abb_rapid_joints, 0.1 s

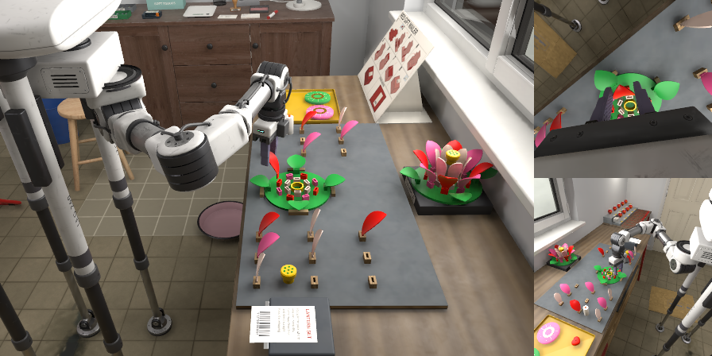R joints 58 98 -81 130 106 -91 -85, 585 53 104, -7 2 -100, 38 92 0, 36. Torso joints 532. Base. Camera 628 -945 733, -4 82 -57, 100 3 -3
MoveAbsJ [58.3,98.3,-80.9,129.6,106.2,-91.5,-85.1], vmax, fine, tool0;
g_MoveTo 36.1;
Set_torso [531.9];
Set_base [0.0,0.0,0.0];

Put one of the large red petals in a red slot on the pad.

MoveAbsJ [57.8,98.2,-81.5,128.4,106.1,-92.1,-86.4], vmax, fine, tool0;
g_MoveTo 33.4;
Set_base [0.1,0.0,0.0];
